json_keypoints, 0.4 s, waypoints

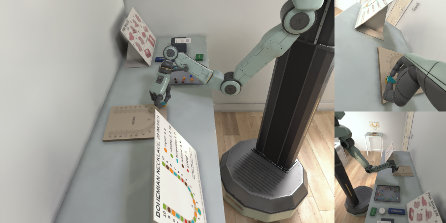R 504 -372 48, 0 -1 -100, 95 30 0, 12, tips 22 34 128, 23 77 131, 8 53 80, -14 50 72. Base. Camera 1071 451 859, -44 -62 -65, -77 63 -8
{"arm": {"points": [504.4, -371.0, 168.1, 488.9, -376.5, 48.2, 519.1, -367.1, 48.1], "thumb": [22.2, 34.1, 128.4], "index": [23.4, 76.9, 130.5], "middle": [7.7, 52.7, 80.4], "ring": [-13.5, 49.5, 71.6]}, "base": [0.0, 0.0, 0.000]}

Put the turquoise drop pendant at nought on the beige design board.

{"arm": {"points": [549.1, -341.1, 164.8, 537.0, -348.8, 44.8, 560.9, -333.0, 44.8], "thumb": [22.1, 35.4, 127.3], "index": [23.5, 73.4, 129.2], "middle": [7.6, 52.7, 81.1], "ring": [-13.5, 49.0, 72.1]}, "base": [0.3, 0.0, 0.000]}
